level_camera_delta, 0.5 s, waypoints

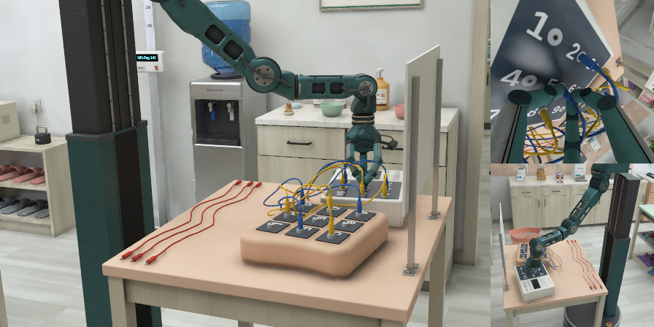R 287 448 1586, -9 76 -65, -12 -65 -75, 6, tips 0 -22 152, 5 3 152, -5 3 152. Base. Camera 552, -1 24 97, 100 4 0

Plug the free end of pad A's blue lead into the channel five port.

R500502497500500501501t500517493i481489486m518490487 B500500500
